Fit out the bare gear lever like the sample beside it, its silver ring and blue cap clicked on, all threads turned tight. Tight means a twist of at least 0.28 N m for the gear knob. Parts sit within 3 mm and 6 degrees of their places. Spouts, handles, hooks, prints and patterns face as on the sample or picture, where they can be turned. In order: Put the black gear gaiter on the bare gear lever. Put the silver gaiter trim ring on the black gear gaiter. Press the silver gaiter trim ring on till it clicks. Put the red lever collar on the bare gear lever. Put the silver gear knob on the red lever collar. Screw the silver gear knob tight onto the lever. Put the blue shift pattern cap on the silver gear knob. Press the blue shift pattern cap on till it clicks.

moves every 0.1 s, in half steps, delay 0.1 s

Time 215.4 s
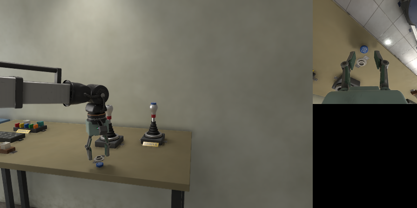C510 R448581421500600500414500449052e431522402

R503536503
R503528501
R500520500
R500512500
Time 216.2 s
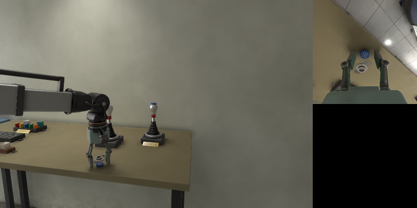C510 R448588421500600500414500449052e431527403

hold
hold
hold
hold
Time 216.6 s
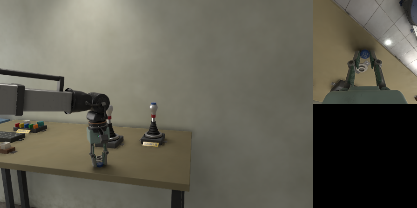C510 R448588421500600500414500449026e431527403

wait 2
R500476500500496500490
R499450503500490500500
R499418511500476500500
R498400520500464500500
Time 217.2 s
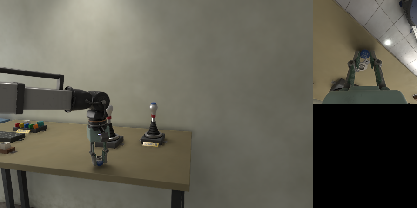C510 R448585421500600500415500447026e431524403

R498394534500456500500
R496394546500454500500
R496398558500452500500
R494404567500452500500
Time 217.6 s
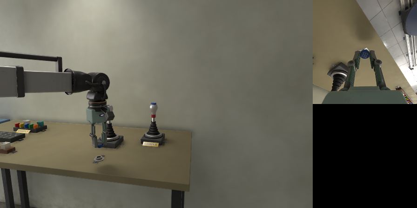C510 R448565427500600500432501427026e431506409

R496410577500452500500
R495416583500452500500
R495422588500454500500
R494428592500454500500
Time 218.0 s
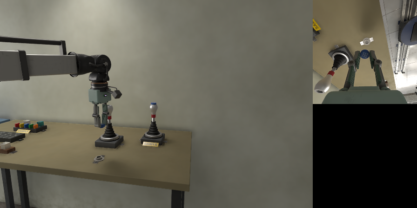C510 R447552438500600500452500412026e431496418

R492434597500452500500
R493440601500452500500
R492446606500452500500
R493454607500454500500
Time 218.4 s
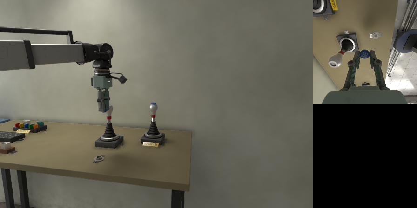C510 R446540454500600500478500402026e431486434

R493468609501454502500
R493484603500456500500
R494504580500464500500
R495516550500468500500
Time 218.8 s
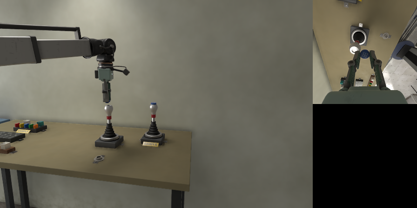C510 R445534472500600500505500400026e431480451

R499518523500440500500
R499512509501402502500
R499504503500374500500
R500500500500362500500
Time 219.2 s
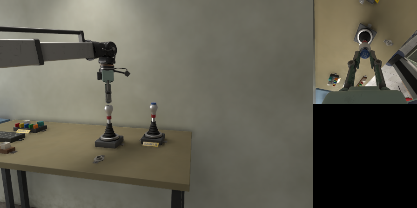C510 R444536479500600500537500407026e431482457

R500500500500358500500
R500500500500356500500
R500500500500356500500
R500500500500364500500
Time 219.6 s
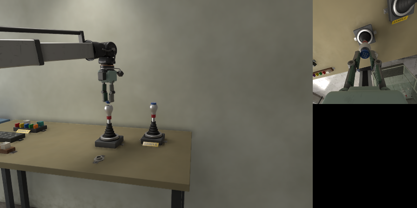C510 R444536479500600500593500463026e431482457

R500500500500402500500
hold
hold
hold
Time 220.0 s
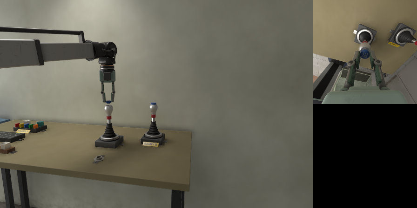C510 R444536479500600500597500524026e431482457

R500500500500498500500
hold
hold
hold
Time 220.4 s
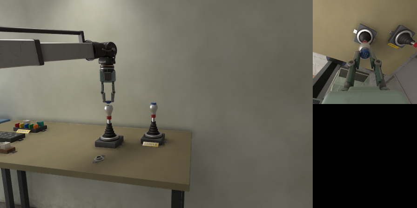C510 R444536479500600500597500526026e431482457

R502506499
R502512499499500503500
R502514499
R500512500
R500512500
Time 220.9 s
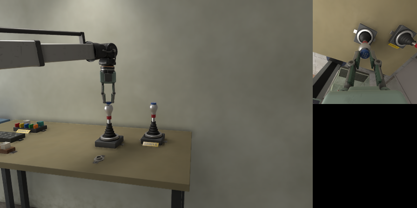C510 R444538479499600500596501526026e432484458

R500512500
R500510500
hold
hold
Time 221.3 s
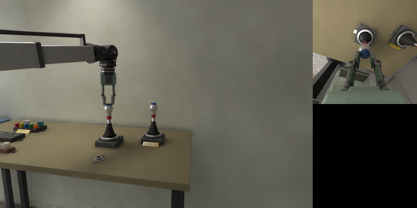C510 R444540479499600499596501526026e432485458

hold
R500502500500500500513
hold
hold
hold
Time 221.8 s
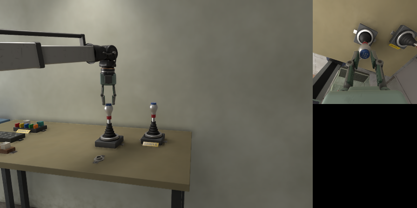C510 R444540479499600500596501526040e432486458

R500498500
R500492500
R498484501499500498500
R498484501
hold
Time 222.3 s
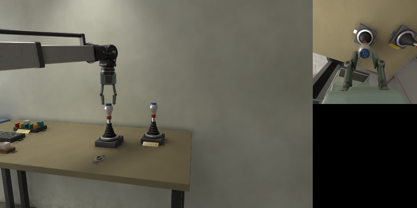C510 R444538479499600499596501526039e431484458

R500496500
hold
R500500500502500499461
hold
R500500500
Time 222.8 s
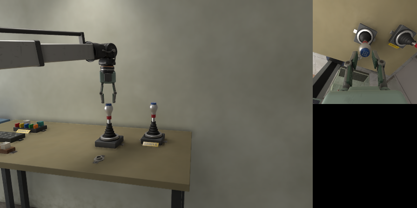C510 R444538479500600500597500526039e431483457

hold
hold
hold
R500502500
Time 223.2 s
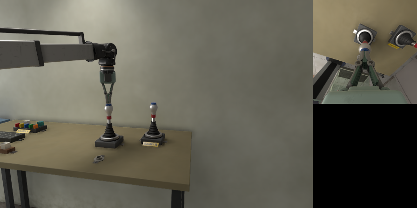C510 R444538479500600500597500526000e431483457

R500508500
R500516500
R500524500
R500528500
R500538500
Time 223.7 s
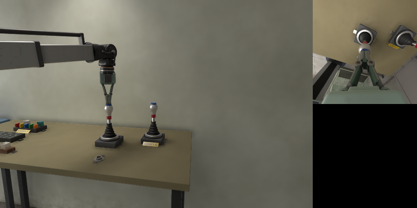C510 R444539479500600500597500526000e431485457

R500540500498500501500
R500540500
hold
hold
R500518500
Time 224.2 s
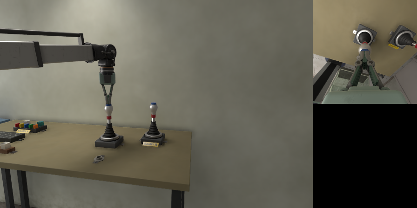C510 R444539479501600501596499526000e431485458

R500496500
R500472500
R499446498500500500540
R494418489500500500540
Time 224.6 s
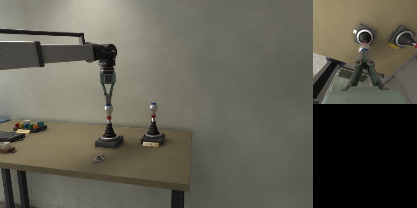C510 R444537479500600500597500526000e431484457

R489412478500500500540
R484434471500500500540
R482464470500500500520
R487488479
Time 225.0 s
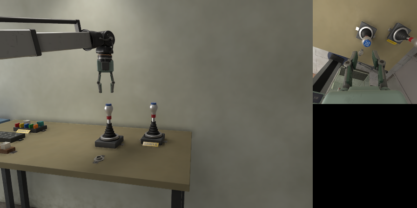C510 R442524475500600500597500526050e429471454

hold
hold
hold
hold
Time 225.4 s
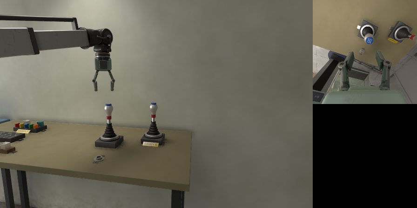C510 R441523473500600500597500526060e428471452

hold
hold
hold
hold
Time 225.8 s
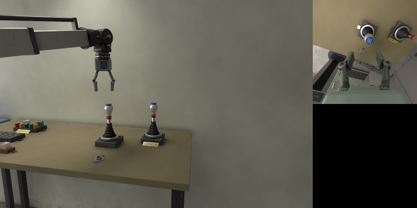C510 R441523473500600500597500526060e428471452

hold
hold
hold
hold
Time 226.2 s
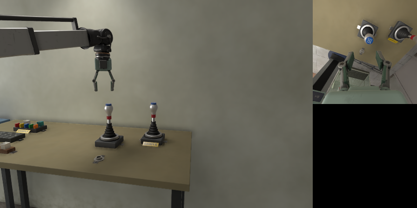C510 R441523473500600500597500526060e428471452

done
